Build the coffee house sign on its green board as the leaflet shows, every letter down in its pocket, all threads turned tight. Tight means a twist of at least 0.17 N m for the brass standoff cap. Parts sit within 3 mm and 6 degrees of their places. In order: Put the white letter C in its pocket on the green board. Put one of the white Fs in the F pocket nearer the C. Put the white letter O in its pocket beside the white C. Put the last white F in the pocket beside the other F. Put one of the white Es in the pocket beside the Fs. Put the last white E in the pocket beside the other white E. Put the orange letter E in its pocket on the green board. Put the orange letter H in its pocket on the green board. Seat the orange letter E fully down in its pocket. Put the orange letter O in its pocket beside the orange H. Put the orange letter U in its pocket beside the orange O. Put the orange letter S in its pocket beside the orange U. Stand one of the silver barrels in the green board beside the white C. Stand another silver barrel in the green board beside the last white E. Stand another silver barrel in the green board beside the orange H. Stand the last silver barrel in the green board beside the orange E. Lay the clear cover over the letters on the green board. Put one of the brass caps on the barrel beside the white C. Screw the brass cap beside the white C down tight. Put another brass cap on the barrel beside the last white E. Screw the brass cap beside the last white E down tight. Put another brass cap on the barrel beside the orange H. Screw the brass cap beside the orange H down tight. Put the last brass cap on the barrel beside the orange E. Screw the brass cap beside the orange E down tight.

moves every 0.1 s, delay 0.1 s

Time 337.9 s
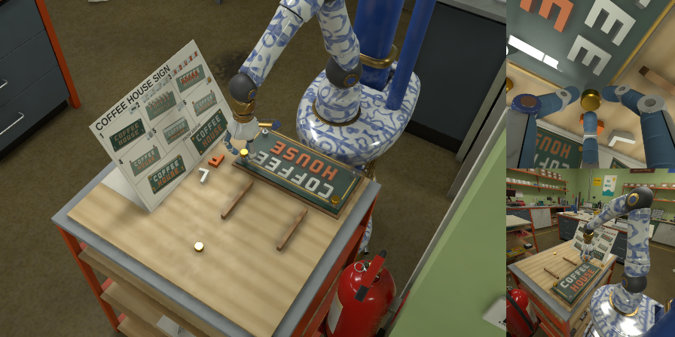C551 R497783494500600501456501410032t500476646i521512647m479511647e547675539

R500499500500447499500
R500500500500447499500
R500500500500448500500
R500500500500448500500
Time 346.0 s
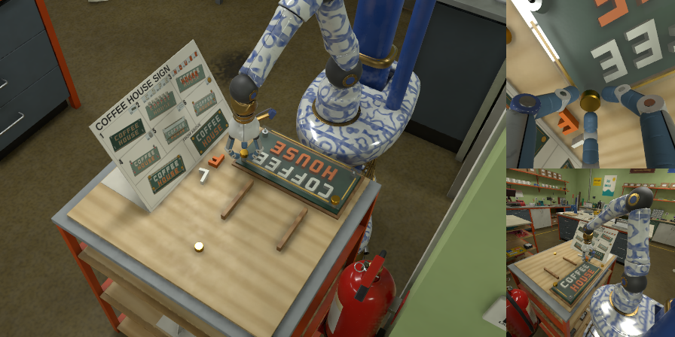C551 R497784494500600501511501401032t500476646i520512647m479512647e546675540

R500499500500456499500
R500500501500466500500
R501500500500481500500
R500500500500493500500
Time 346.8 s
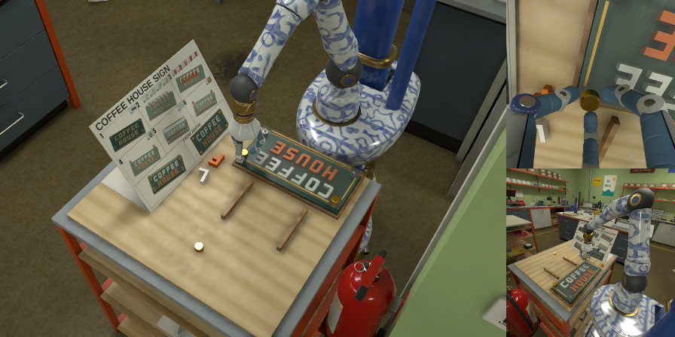C551 R497784494500600501567501426031t500476646i520512647m480512647e544676542

R499500500500503500500t500504500
R500499500500503500500t500504500i495497500m505497500
R500499500500503500500t500504500i499499499m505498500
R500500500500504500500t500500501i498499499m501500500
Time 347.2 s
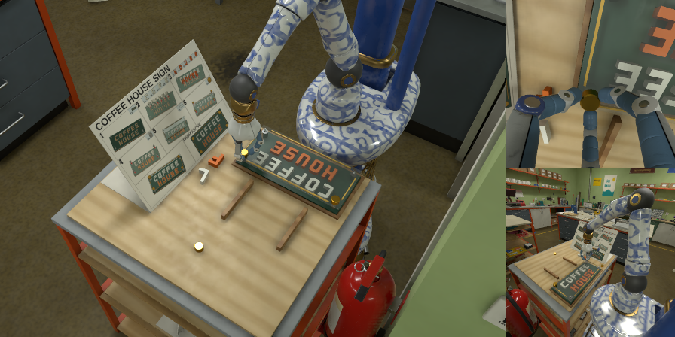C551 R497783494500600501564501423023t500480647i516510648m483509647e544676542

R500500500500511500500t500508496i487493493m511494493
R500500500500522500500t500515492i478488487m519488487
R500500500500536500500t500516491i478488486m520487487
R500499500500547501500t500516492i477488486m520487487
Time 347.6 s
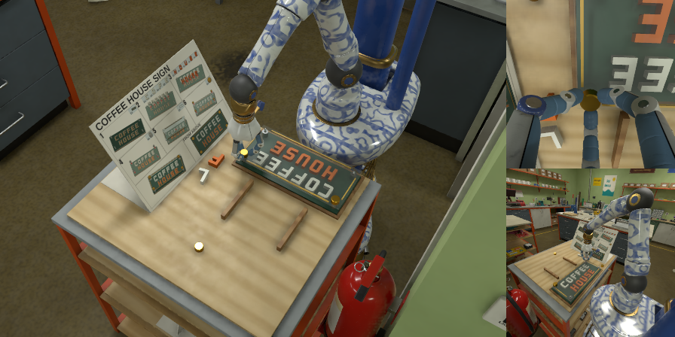C551 R497784494500600501542501409019t500482646i515509646m485509646e544676542

R500499500500552501500t500518491i475486484m523486485
R500499500500553500500t500520489i473485481m526485482
R500499500500553500500t500521488i472484480m527485481
R500499500500553501500
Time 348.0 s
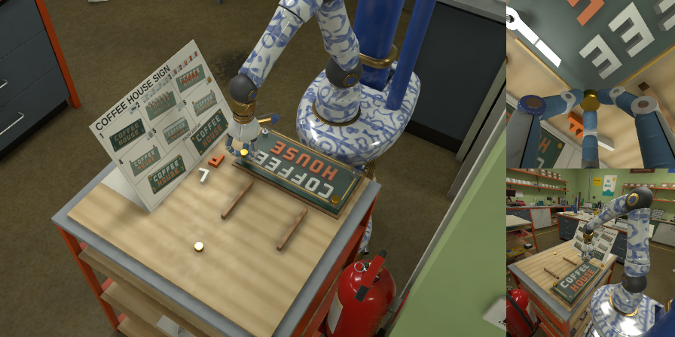C551 R497784494500600501466501406019t500482646i515508646m485508646e546675540

R500499500500553501500
R500499500500553501500
R500499500500553500500
R500499500500551500500
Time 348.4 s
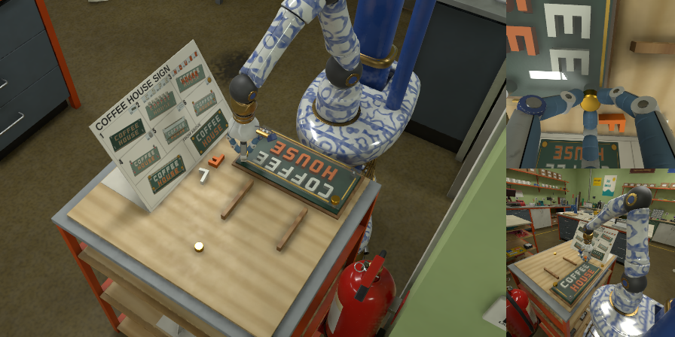C551 R497784494500600501409500459018t500482646i515508646m485508646e548675538

R500499500500542501500
R500499500500532501500
R500499500500527500500
R500499499500526500500t500516492i478488486m520488487
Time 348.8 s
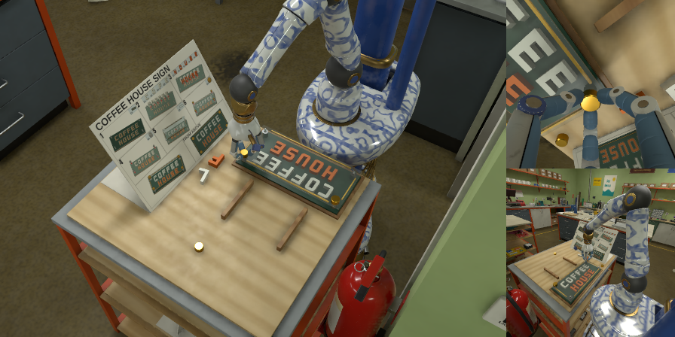C551 R497784494500600501401500517018t500482645i515508646m485508646e549675536

R500499499500526500500t500514493i479489488m519489489
R500499500500526500500t500516492i478488486m520488487
R500499500500526501500t500518490i475487484m523486484e500500501
R500499500500526501500t500515493i478491488m519487488
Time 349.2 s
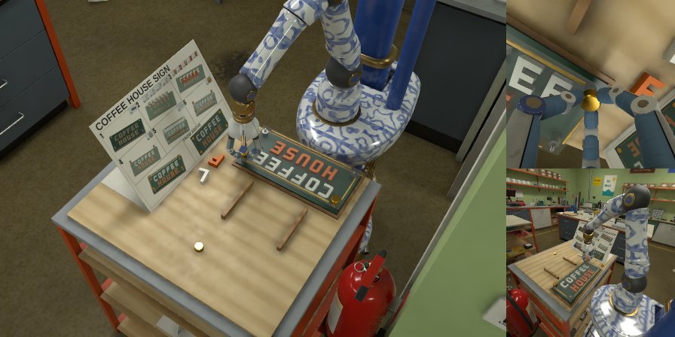C551 R497784494500600501416500554019t500482646i516507646m486510646e549675535

R500499500500526500500
R500499499500526500500t500517491i475490485m521485486
R500499499500526500500t500519490i472488483m523483484
R499499500500527500500t500521489i470487480m525481481
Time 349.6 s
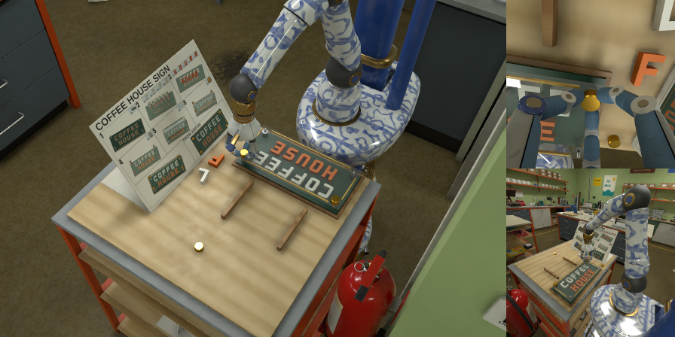C551 R497784494500600501443499582019t500483645i516507646m486510646e550675535

R499499500500527500500i469488480
R499499500500525501500m524480481
R499499500501519501500i468490480
R500499500501512500500m523477481
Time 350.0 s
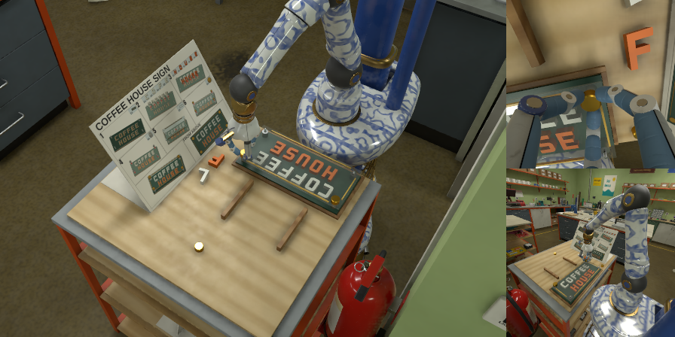C551 R497784494500600501477499597018t500483645i516505646m487512646e550675535

R500499500500509500500
R500499500500509500500t500520488i469493480m522475480
R501499500500509500500
R501499500500509500500i468495481m521473480
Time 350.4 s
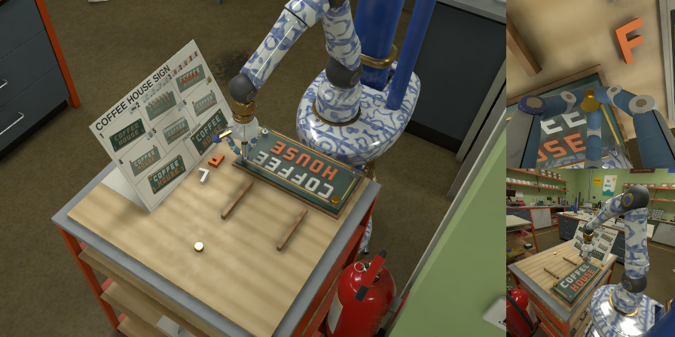C551 R496784494500600501492499600018t500483645i515505646m488513646e550675534

R500500500500500500500
hold
Rt501520489i468496481m520471480
hold
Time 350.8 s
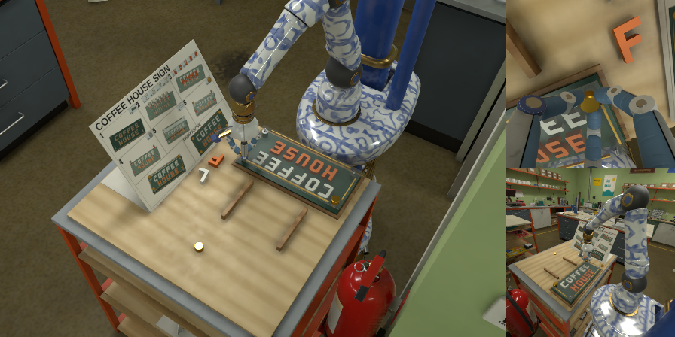C551 R496784494500600501493499600018t500483645i514506646m487512646e550675534

hold
Ri470494482m521473480
Rt500510495i486496493m512487492
Rt500499500i500499500m501500500
Ri501500500m499500500
Rt500499500i501501500m498500500
Rt500498500i500502500m498500500
Rt500497500i501502500m497500500
Rt500491501i508508500m490502500
Rt500493501m490501500
